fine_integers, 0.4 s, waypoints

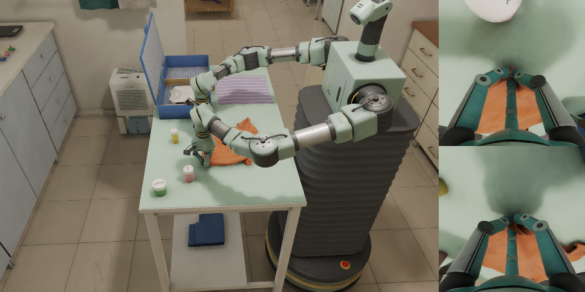R 601 -136 863, 0 6 -100, -97 -26 -1, 4, tips 0 -6 148, 9 7 149, -11 7 147. L 597 58 863, 0 -5 -100, 97 -25 1, 3, tips 0 6 149, 9 -6 148, -9 -6 148. Base. Camera 573 1094 1855, -3 -75 -66, -100 4 -1
60061,-13594,86257,-24568,18855,512,426,0,-646,14833,901,686,14864,-1072,665,14738,59684,5819,86294,24571,18969,-453,310,0,649,14853,917,-640,14813,-885,-649,14819,0,0,0

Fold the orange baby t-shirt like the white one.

59246,-13961,89457,-24572,18838,505,0,0,550,14236,-548,-258,14053,97,-13,14048,58893,6051,89294,24563,18974,-460,0,0,-579,14246,-438,288,14019,489,276,14013,25,24,9
